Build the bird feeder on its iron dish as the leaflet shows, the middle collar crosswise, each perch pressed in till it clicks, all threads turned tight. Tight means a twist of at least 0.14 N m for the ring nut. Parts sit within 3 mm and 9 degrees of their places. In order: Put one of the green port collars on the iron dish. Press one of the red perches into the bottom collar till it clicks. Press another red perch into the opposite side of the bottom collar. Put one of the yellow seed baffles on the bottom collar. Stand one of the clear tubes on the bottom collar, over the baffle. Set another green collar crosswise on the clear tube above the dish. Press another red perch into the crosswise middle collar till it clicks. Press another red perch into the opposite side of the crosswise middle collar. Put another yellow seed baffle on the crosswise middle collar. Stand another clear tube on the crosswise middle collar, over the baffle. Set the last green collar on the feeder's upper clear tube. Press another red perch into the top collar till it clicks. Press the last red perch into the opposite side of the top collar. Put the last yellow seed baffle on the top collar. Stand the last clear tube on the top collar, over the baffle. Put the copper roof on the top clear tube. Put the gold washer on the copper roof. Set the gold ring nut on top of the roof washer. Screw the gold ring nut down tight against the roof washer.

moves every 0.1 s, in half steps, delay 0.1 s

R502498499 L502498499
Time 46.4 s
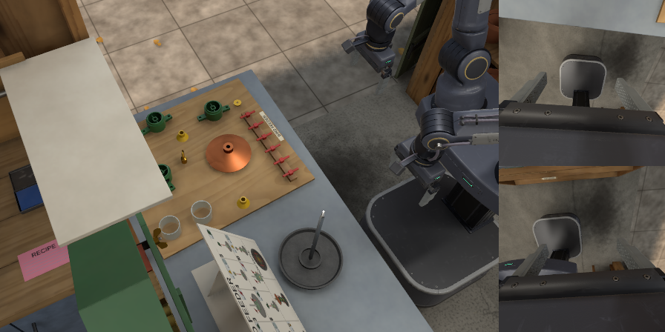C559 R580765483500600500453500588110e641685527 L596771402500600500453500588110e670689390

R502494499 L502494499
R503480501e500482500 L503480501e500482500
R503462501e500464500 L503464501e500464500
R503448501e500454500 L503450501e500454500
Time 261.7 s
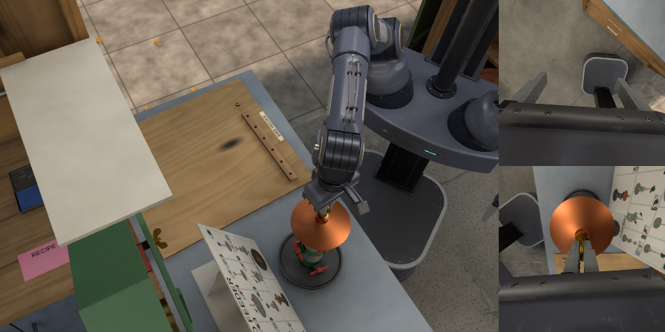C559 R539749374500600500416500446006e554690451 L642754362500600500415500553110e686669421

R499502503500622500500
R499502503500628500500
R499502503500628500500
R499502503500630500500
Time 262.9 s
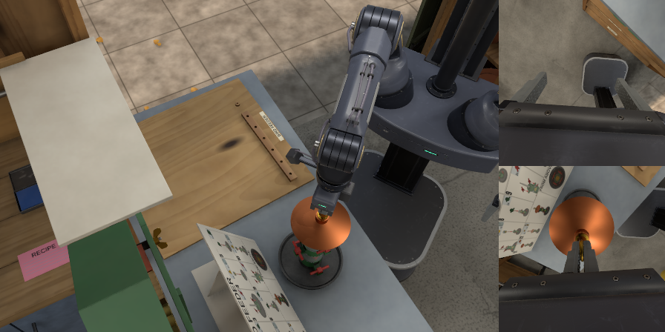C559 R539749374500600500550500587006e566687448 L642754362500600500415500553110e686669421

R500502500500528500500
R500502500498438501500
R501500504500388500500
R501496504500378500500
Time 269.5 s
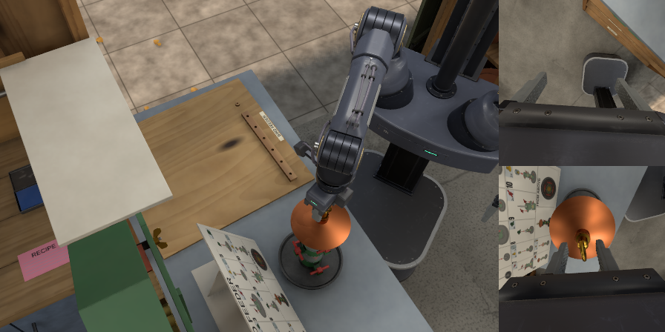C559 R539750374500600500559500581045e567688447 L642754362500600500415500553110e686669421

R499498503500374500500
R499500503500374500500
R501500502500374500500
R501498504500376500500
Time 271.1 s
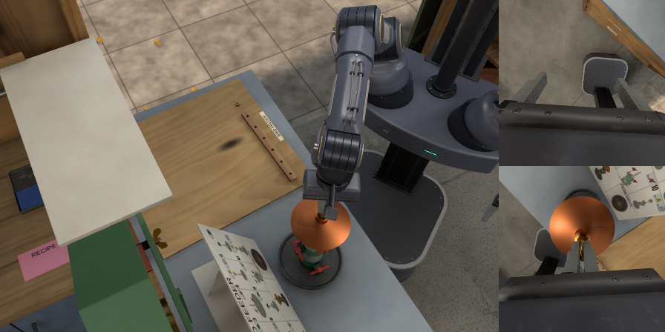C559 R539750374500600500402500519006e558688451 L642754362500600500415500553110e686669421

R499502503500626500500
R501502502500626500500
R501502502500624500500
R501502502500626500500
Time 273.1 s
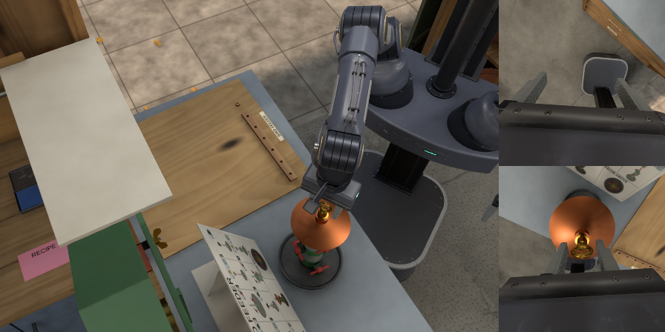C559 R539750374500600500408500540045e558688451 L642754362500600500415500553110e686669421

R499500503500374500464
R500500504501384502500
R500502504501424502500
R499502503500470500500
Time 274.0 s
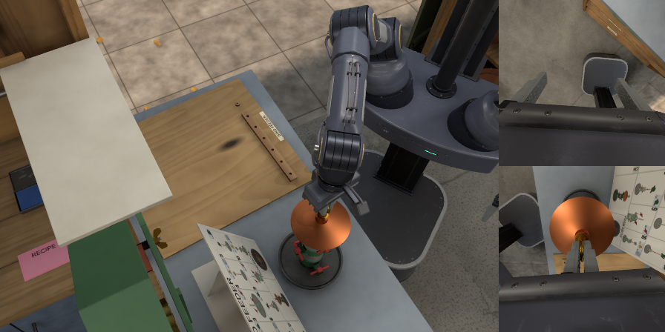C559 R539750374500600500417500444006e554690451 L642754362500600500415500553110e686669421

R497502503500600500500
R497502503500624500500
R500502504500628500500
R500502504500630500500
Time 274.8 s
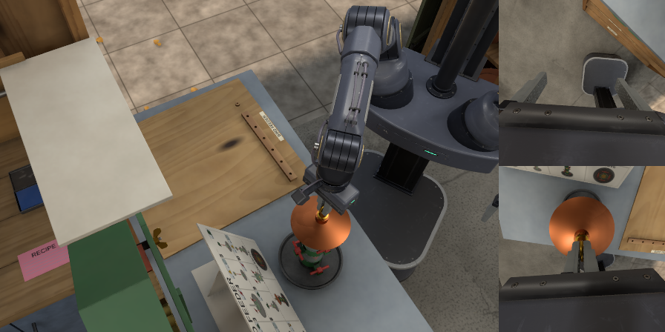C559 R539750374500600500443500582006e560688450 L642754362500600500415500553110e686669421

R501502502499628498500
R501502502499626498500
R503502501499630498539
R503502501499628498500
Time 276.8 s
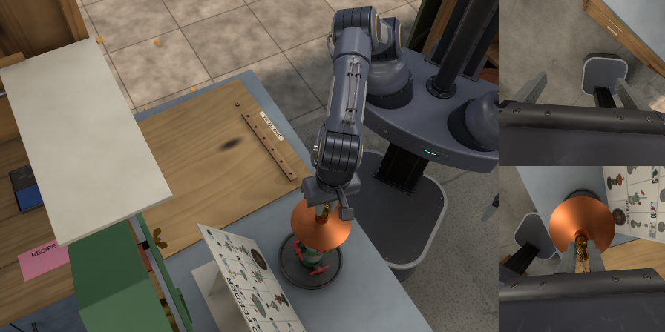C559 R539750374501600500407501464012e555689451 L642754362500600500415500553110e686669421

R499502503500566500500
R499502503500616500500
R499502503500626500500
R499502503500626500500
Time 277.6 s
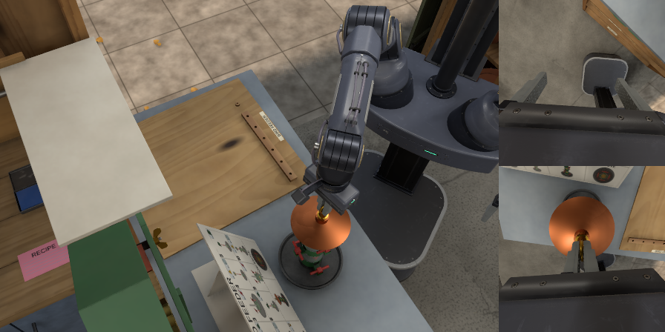C559 R539750374500600500443500582006e560688450 L642754362500600500415500553110e686669421

R501502502499628498500
R501502502499626498500
R501502502499626498539
R501502502499626498500
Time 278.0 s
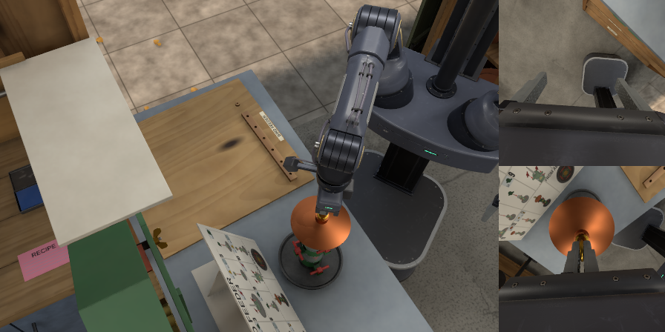C559 R539750374500600500529500596006e565687449 L642754362500600500415500553110e686669421

R500502500499612498500
R500502500499528498500
R501500502500436500500
R501496504498386501500
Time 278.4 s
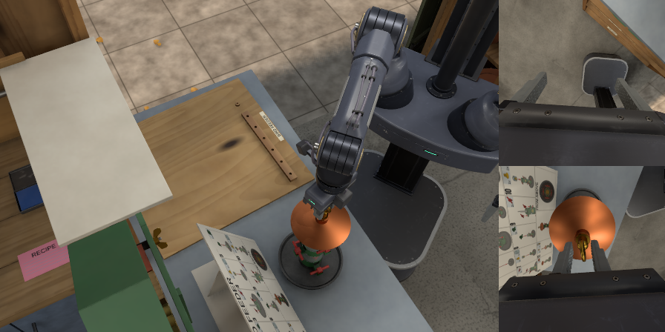C559 R539751374500600500568500574036e568688447 L642754362500600500415500553110e686669421

R501496504498374501500
R501500504500374500500
R499500503500374500500
R501498502500376500500
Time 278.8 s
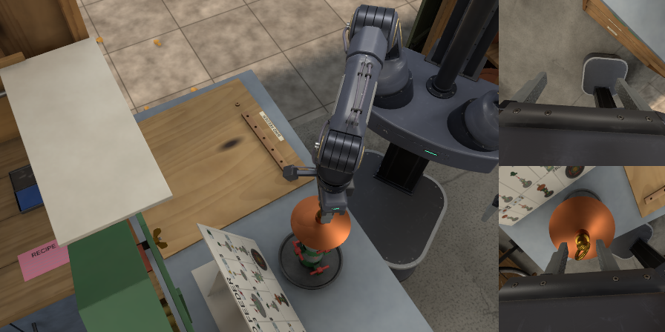C559 R539751374500600500485500599045e564687449 L642754362500600500415500553110e686669421

R499498503500376500500
R501500504500378500500
R501498502500376500460
R501498502500376500460
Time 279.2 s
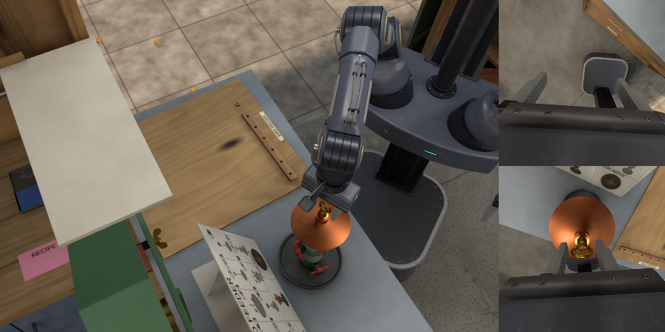C559 R539751374500600500414500551045e559688450 L642754362500600500415500553110e686669421

R501500502500374500460
R500500504500376500460
R500498504500384500500
R498498505500426500500
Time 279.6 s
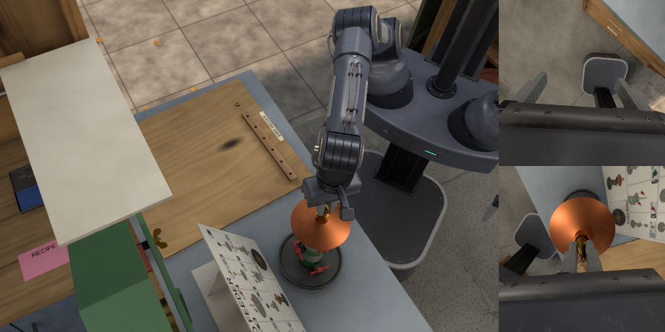C559 R539750374500600500407500463006e555689451 L642754362500600500415500553110e686669421

R499502503
hold
R499502503500500500500
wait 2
R497502503500552500500
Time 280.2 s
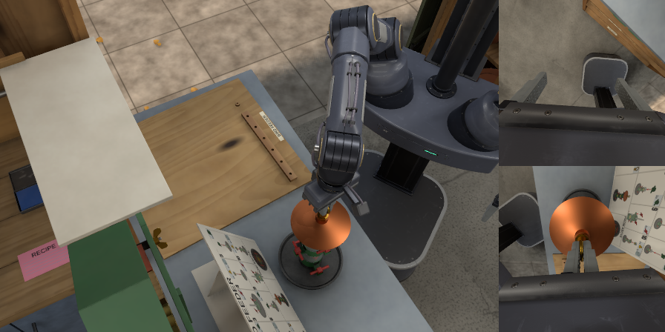C559 R539750374500600500418500443006e554690451 L642754362500600500415500553110e686669421

R497502503500602500500
R499502503500624500500
R499502503500624500500
R500502504500630500500
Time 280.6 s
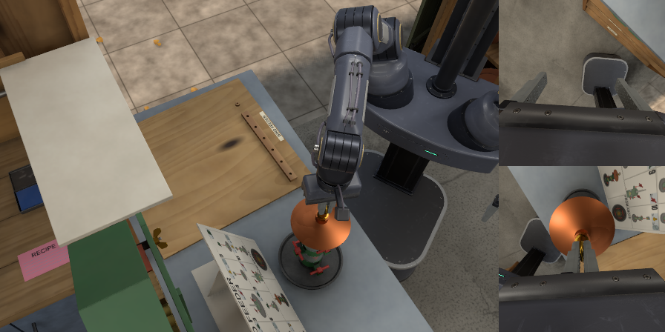C559 R539750374500600500400500495006e556689451 L642754362500600500415500553110e686669421

R500502504500628500500
R500502504500628500500
R501502504500626500500
R501502502500628500500
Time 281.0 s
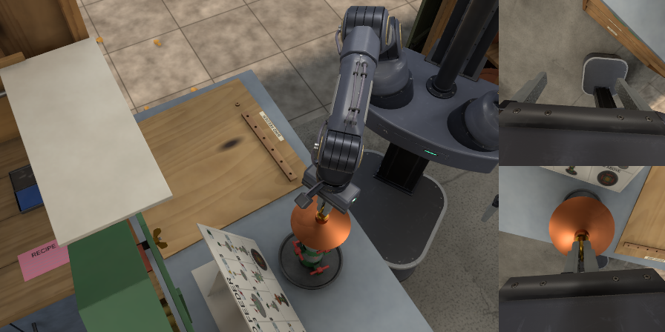C559 R539750374500600500434500575006e560688450 L642754362500600500415500553110e686669421

R501502502500628500500
R501502502500628500500
R501502502499630498539
R501502502499626498500
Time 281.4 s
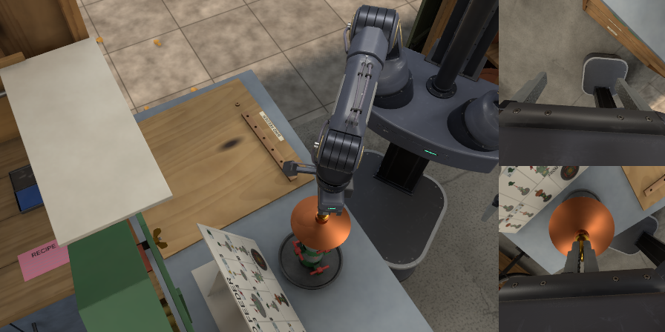C559 R539750374500600500518500598006e565687449 L642754362500600500415500553110e686669421

R500502500500610500500
R502500499500530500500
R503496501498436501500
R500496504497386499500
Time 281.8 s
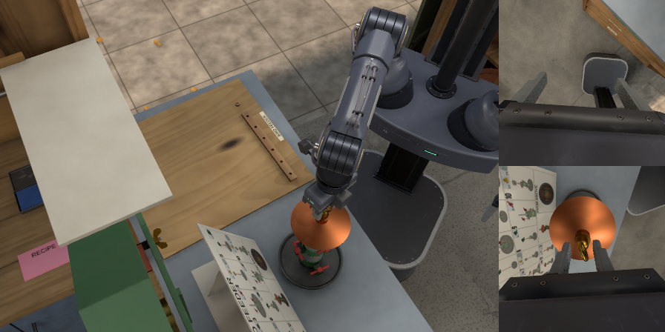C559 R539751374500600500573500568041e568688447 L642754362500600500415500553110e686669421

R500498504500376500500
R500500504500376500500
R501500502500376500500
R501498502500376500500
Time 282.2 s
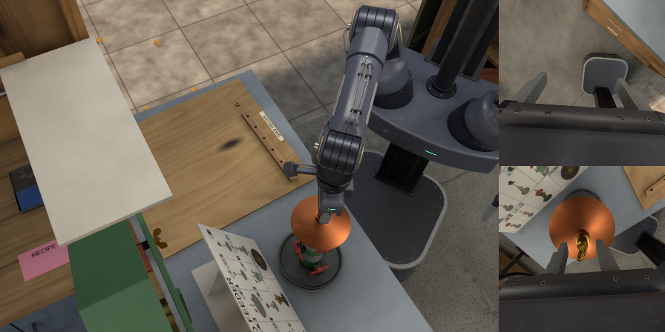C559 R539751374500600500496500600045e564687449 L642754362500600500415500553110e686669421

R501498502500374500500
R500498504500376500500
R500498504500378500460
R501500504500376500460
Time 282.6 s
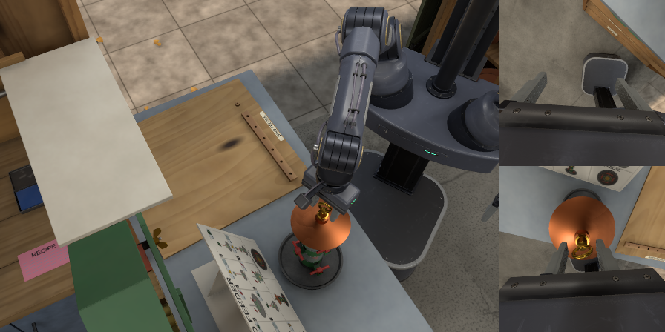C559 R539751374500600500420500560045e559688450 L642754362500600500415500553110e686669421

R501500502498374501460
R499500503498374501500
R499498503500394500500
R501498504500474500468
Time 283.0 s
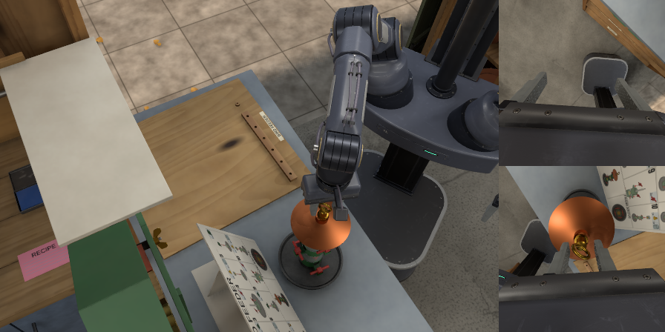C559 R539751374500600499403500475032e555689451 L642754362500600500415500553110e686669421

R499498503500566500500
R499502503500614500500
R499502503500624500500
R499502503500628500500
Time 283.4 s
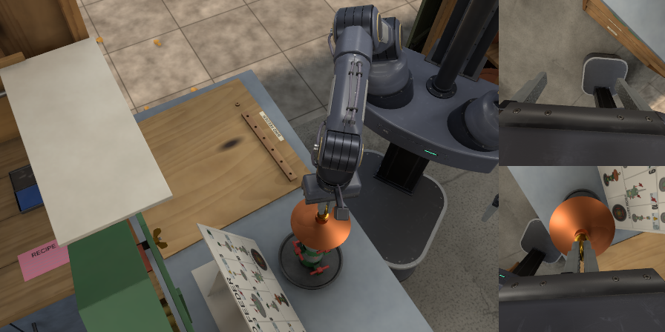C559 R539750374500600500400500496006e556689451 L642754362500600500415500553110e686669421

R499502503500626500500
R499502503500626500500
R501502502500626500500
R501502502499624498500
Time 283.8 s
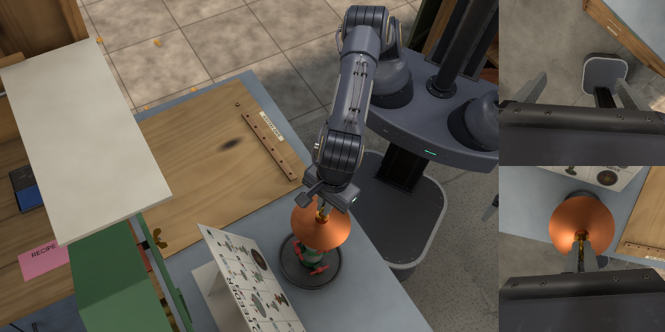C559 R539750374500600500435500576006e561688450 L642754362500600500415500553110e686669421

R501502502499628498500
R501502502499628498500
R501502502499626498539
R501502502499624498500
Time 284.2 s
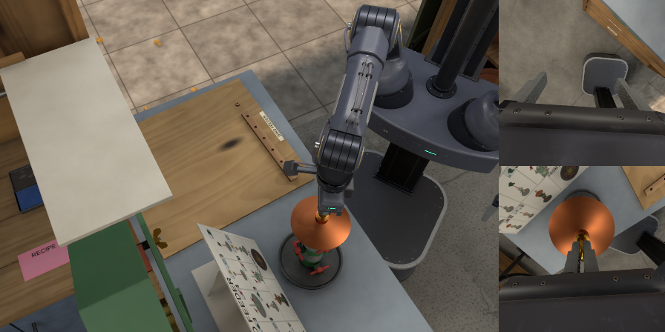C559 R539750374499600500519500598006e565687449 L642754362500600500415500553110e686669421

R500502500499608498500
R500502500499528498500
R500502500499436498500
R500502500499386498500
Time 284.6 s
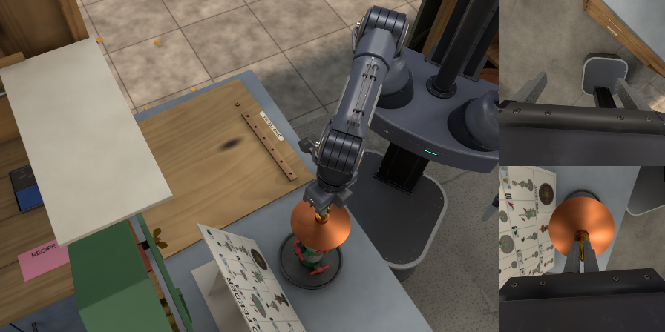C559 R539750374500600500573500568006e568687447 L642754362500600500415500553110e686669421

R501500502497374499500
R501496504498374501500
R501496504498374501500
R499498503500376500500
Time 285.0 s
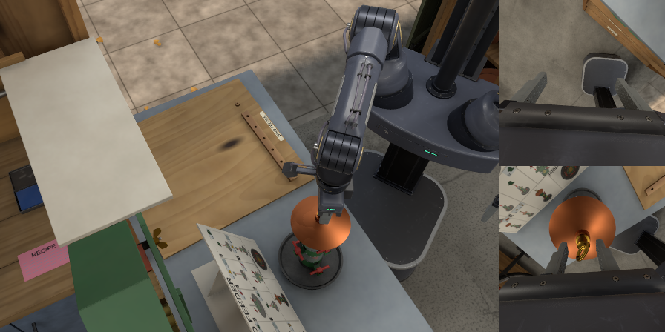C559 R539751374500600500496500600045e564687449 L642754362500600500415500553110e686669421

R499500503500378500500
R501500502500374500500
R501498504500376500460
R500498504500374500460
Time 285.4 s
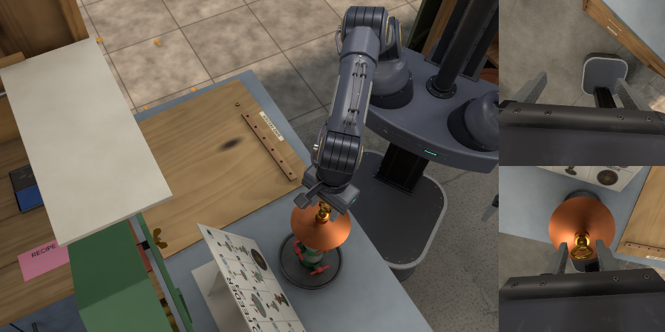C559 R539751374500600500420500560045e559688450 L642754362500600500415500553110e686669421

R501498504500374500460
R501500502500374500465
R497500503499384503500
R499502503498426501500
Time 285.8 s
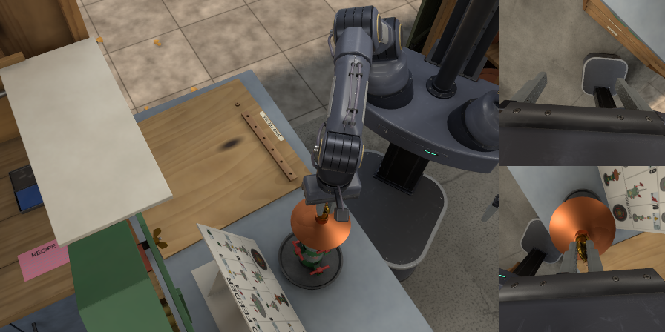C559 R539750374500600500403500474007e555689451 L642754362500600500415500553110e686669421

R499502503500472500500
hold
hold
hold
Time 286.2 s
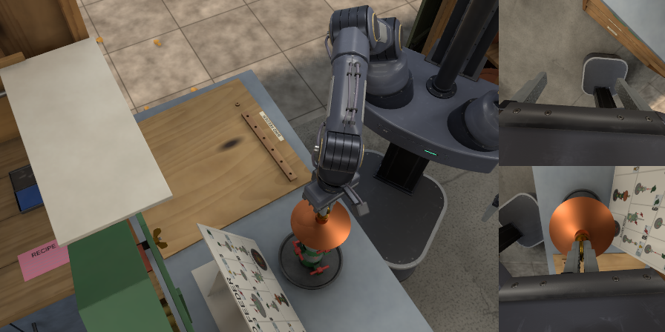C559 R539750374500600500417500444006e554690451 L642754362500600500415500553110e686669421

hold
R497502503500544500500
R497502503500588500500
R497502503500612500500
R499502503500614500539
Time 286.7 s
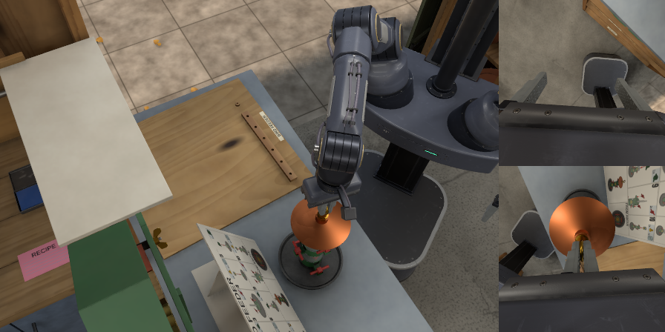C559 R539750374500600500402500478006e555689451 L642754362500600500415500553110e686669421

R500502504500614500500
R500502504500598500500
R500502504500518500500
R501500504500434500500
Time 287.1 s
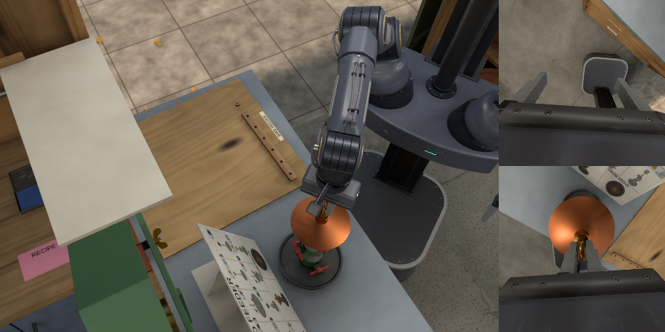C559 R539751374500600500411500546020e558688450 L642754362500600500415500553110e686669421

R501498502500388500500
R499498503500376500500
R501498502500374500500
R501498502498374501500
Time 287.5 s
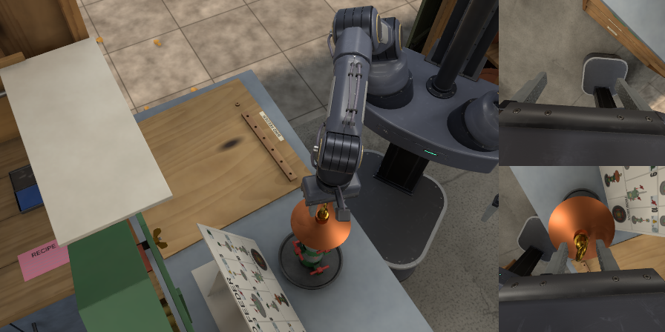C559 R539751374500600500405500469045e556689451 L642754362500600500415500553110e686669421

R501498502498378501500
R500498504500374500500
R501500504500376500500
R501500502500378500460
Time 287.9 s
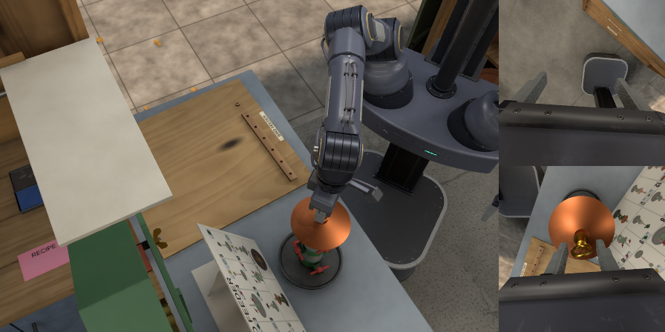C559 R539751374500600500465500406045e552691452 L642754362500600500415500553110e686669421

R501498502500378500460
R499498503500374500460
R499500503498374501500
R501500502498384501500
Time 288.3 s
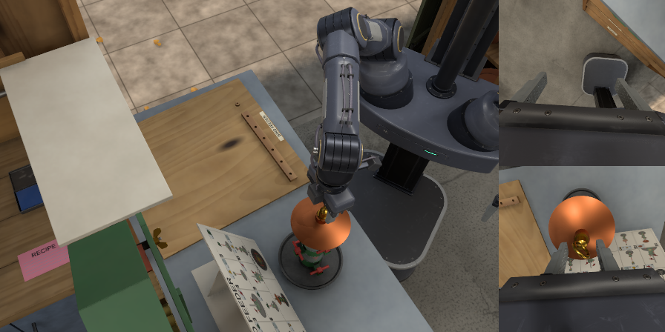C559 R539751374500600500551500414039e548693452 L642754362500600500415500553110e686669421

R501498504500424500468
R501498504500470500500
hold
hold
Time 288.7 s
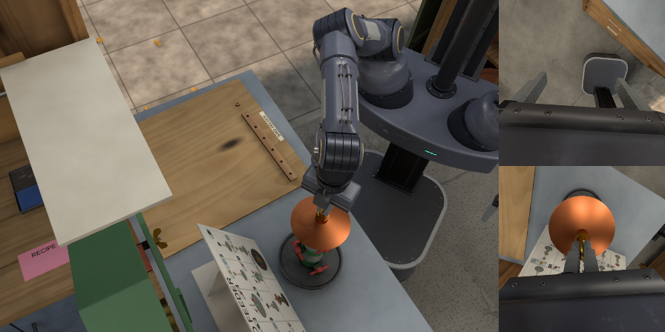C559 R539750374500600500583500444006e547694453 L642754362500600500415500553110e686669421

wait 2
R501502502500530500500
R501502502500558500500
R501502502500572500500
R501502502500572500500
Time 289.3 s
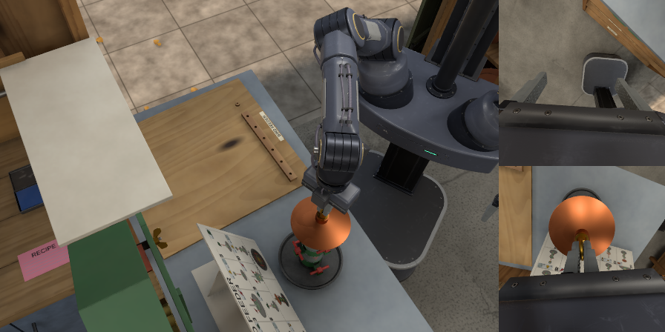C559 R539750374500600500571500430006e547693452 L642754362500600500415500553110e686669421

R501502502500556500500
R501502502500540500500
R501502502500530500500
R501502502500528500500
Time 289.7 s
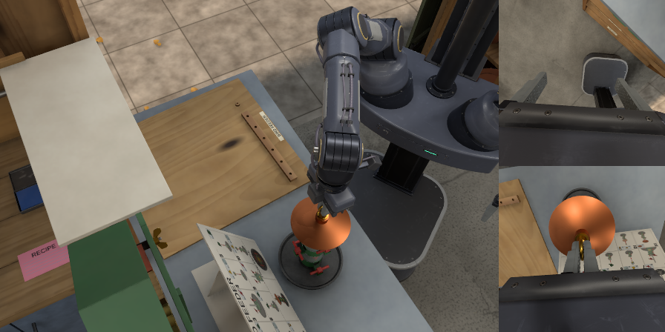C559 R539750374500600500539500408006e549692452 L642754362500600500415500553110e686669421

R501502502500526500500
R501502502500526500500
R501502502500526500500
R501502502500528500500
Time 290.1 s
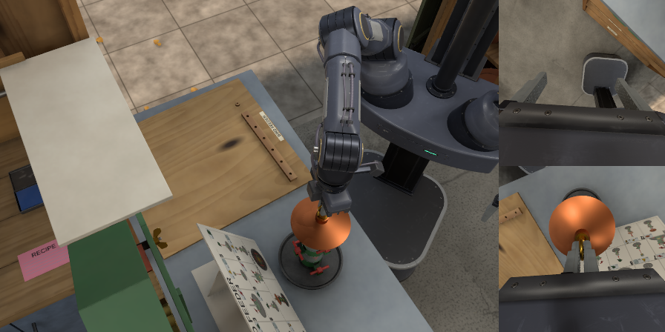C559 R539750374500600500523500403006e549692452 L642754362500600500415500553110e686669421

R501502502500528500500
R501502502500528500500
R501502502500528500500
R501502502500530500500
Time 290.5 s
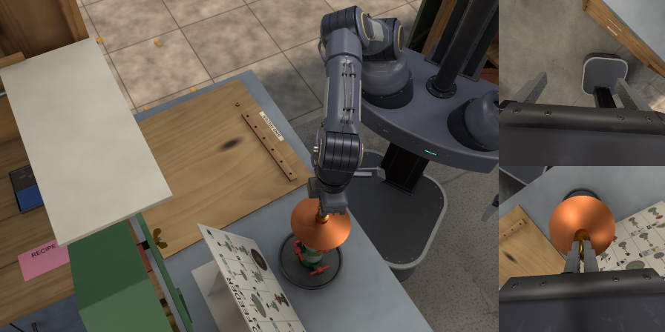C559 R539750374500600500505500400006e550692452 L642754362500600500415500553110e686669421

R501502502500546500500
R501502502500564500500
R501502502500574500500
R501502502500576500500
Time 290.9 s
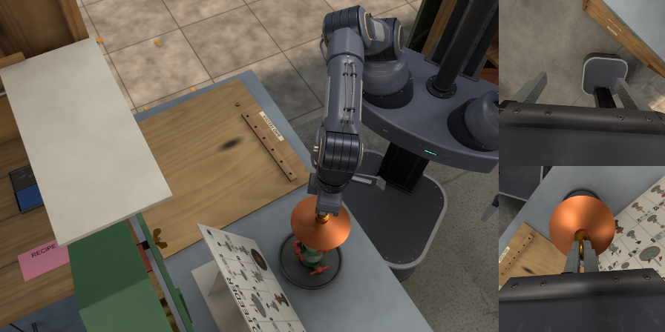C559 R539751374500600500475500403006e551691452 L642754362500600500415500553110e686669421

R500502500500578500500
R500502500500576500500
R500502500500576500500
R500502500500572500500
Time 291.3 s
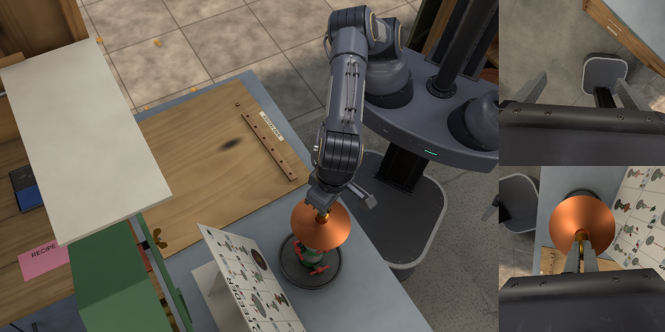C559 R539751375500600500430500429006e553690452 L642754362500600500415500553110e686669421

R500502500500558500500
R500502500500540500500
R500502500500530500500
R500502500500528500500
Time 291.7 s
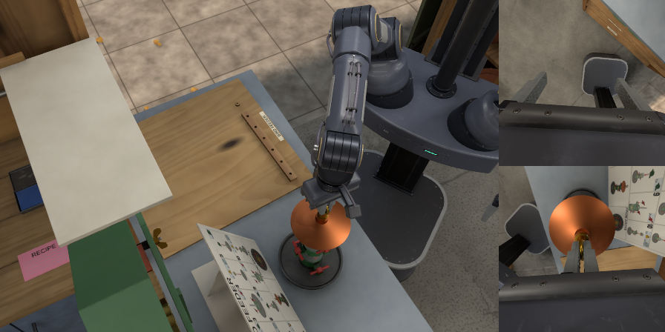C559 R539751375500600500408500461006e555689451 L642754362500600500415500553110e686669421

R501498502500492500500
hold
hold
hold
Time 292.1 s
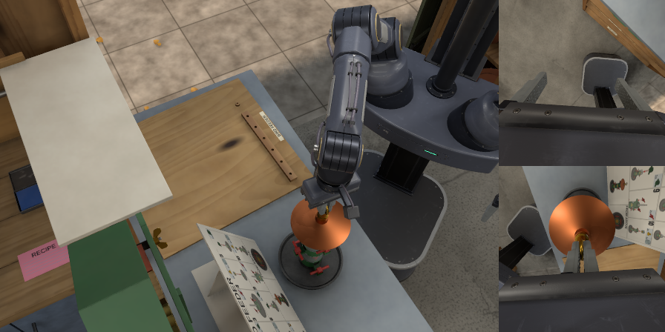C559 R539751375500600500408500462006e555689451 L642754362500600500415500553110e686669421

hold
R501498502500510500500
R501498502500522500500
R501498502500530500500
R501498502500532500500
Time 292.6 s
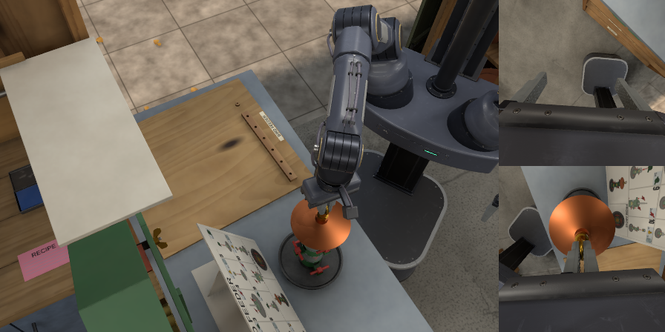C559 R539751375500600500406500467006e555689451 L642754362500600500415500553110e686669421

R501498502500526500500
R501498502500518500500
R501498502500514500500
R501498502500512500500
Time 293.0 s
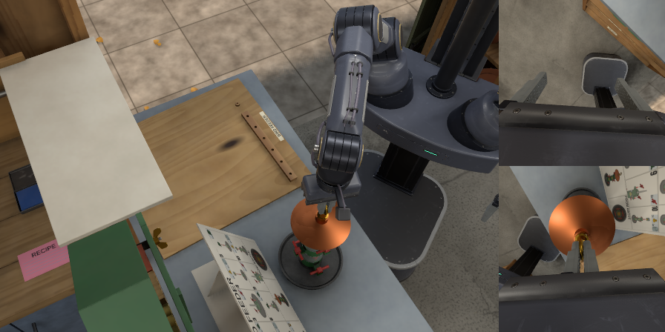C559 R539751375500600500402500482006e556689451 L642754362500600500415500553110e686669421

R501498502500512500500
R501498502500512500500
R501498502500510500500
R501498502500500500500
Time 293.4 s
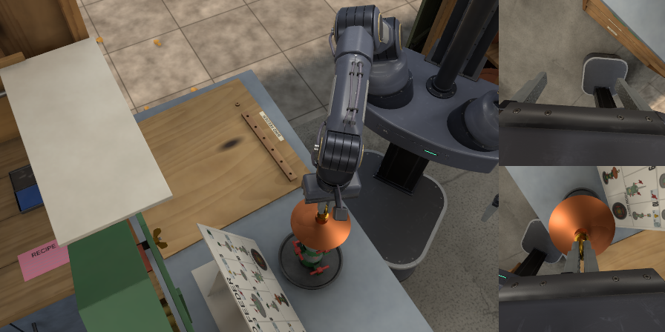C559 R539751375500600500401500488006e556689451 L642754362500600500415500553110e686669421

hold
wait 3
R501498502500502500538
hold
hold
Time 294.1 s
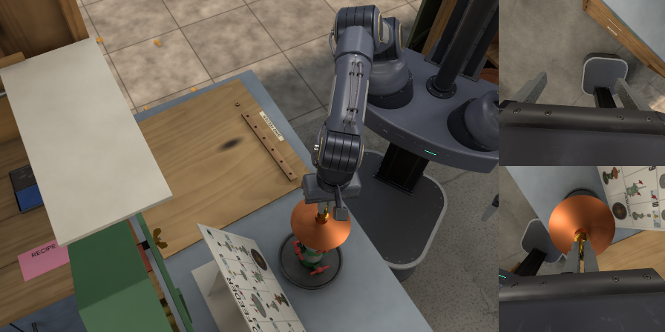C559 R539751375500600500401500487006e556689451 L642754362500600500415500553110e686669421

hold
hold
hold
hold
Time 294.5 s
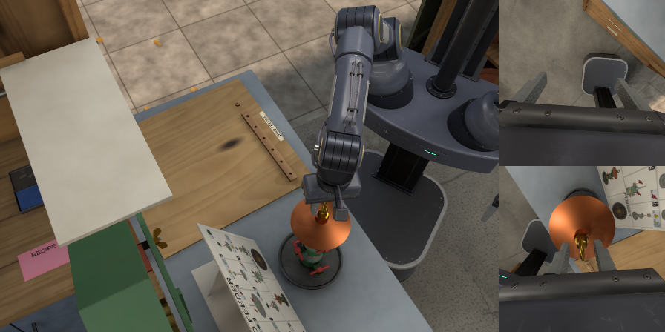C559 R539750374500600500401500487044e556689451 L642754362500600500415500553110e686669421

R500490504
R500476506500500500540
R504462509500500500540
R506454515500500500540
